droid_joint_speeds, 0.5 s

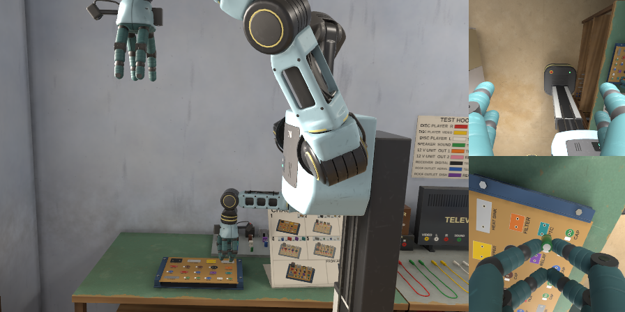R joints -33 17 19 117 25 -86 -113, 262 -381 99, 5 1 -100, -25 97 0, 7, tips 19 -11 130, 19 11 130, -19 5 128, -19 -5 128. L joints 155 14 -140 56 -28 110 -65, 460 181 730, 0 0 -100, 0 -100 0, 112, tips 19 66 131, 19 -66 131, -19 -66 131, -19 66 131. Torso joints 856. Base. Camera 296 959 702, -4 -99 -17, -100 3 3

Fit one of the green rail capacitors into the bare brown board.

[-0.02, -0.06, -0.14, -0.02, -0.13, 0.08, 0.08, 1.00, 0.000, 0.000, 0.000, 0.000, 0.000, 0.000, 0.000, 0.000, 0.000, 0.000, 0.000, 0.000, 0.00, 0.00, 0.00, 0.00, 0.00, 0.00, 0.00, 0.00, 0.000, 0.000, 0.000, 0.000, 0.000, 0.000, 0.000, 0.000, 0.000, 0.000, 0.000, 0.000, 0.000, 0.000, 0.000, 0.000]
